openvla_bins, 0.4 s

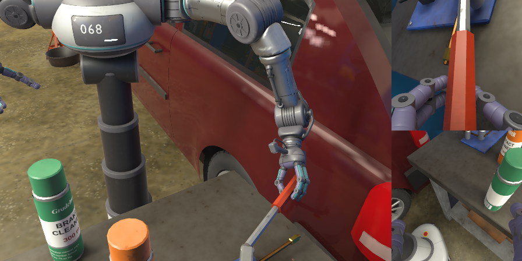R -333 -66 684, 72 68 17, -27 49 -83, 83, tips 0 -50 96, 8 49 97, -8 49 97. L 189 128 722, -10 94 -33, -60 21 77, 15, tips 0 15 97, 8 -11 97, -8 -10 97. Camera 1448, 0 -85 -53

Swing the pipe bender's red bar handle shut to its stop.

128 128 128 128 128 128 255 128 128 128 128 128 128 128 128 128 126 128 129 128 124 128 0 128 126 125 128 135 125 128 133 125
